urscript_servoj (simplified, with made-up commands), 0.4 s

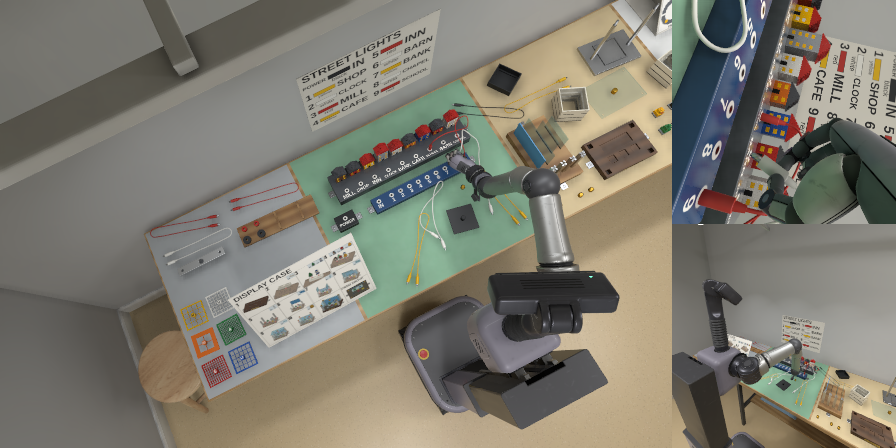R joints 106 22 7 90 -22 52 -62, 625 -241 79, 68 -45 -58, 67 71 22, 0, tips 16 30 90, 16 47 91, 6 38 53, -9 37 47. Torso joints 824. Base. Camera 129 319 1687, 28 -4 -96, -45 -89 -9
servoj([1.8460, 0.3797, 0.1202, 1.5769, -0.3831, 0.9142, -1.0900])
rq_move(254)
set_thumb([0.016, 0.030, 0.090])
set_index([0.016, 0.047, 0.091])
set_middle([0.006, 0.038, 0.053])
set_ring([-0.009, 0.037, 0.047])
set_torso([0.824])
set_base([0.000, 0.000, 0.0000])

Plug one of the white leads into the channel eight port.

servoj([1.8171, 0.3685, 0.1243, 1.5597, -0.3678, 0.9453, -1.1059])
rq_move(255)
set_thumb([0.016, 0.038, 0.086])
set_index([0.017, 0.039, 0.087])
set_middle([0.006, 0.038, 0.052])
set_ring([-0.009, 0.037, 0.046])
set_base([0.000, 0.000, -0.0002])
